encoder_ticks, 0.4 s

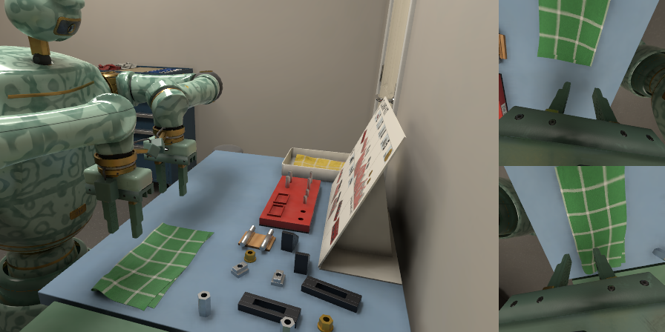R joints 115 49 -95 122 -118 107 -50, 451 -189 84, -1 1 -100, 100 -1 -1, 42. L joints 110 14 -89 104 130 -110 35, 453 -2 85, 0 -1 -100, -100 1 0, 42. Torso joints 188. Base. Camera 829 -670 430, -25 90 -36, 96 28 2
3352,2601,970,3442,707,3268,1478,42,3295,2206,1037,3235,3526,791,2452,42,188,0,0,2048

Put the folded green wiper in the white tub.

3352,2597,970,3440,707,3269,1480,42,3294,2210,1038,3238,3525,792,2450,42,188,0,-54,2049
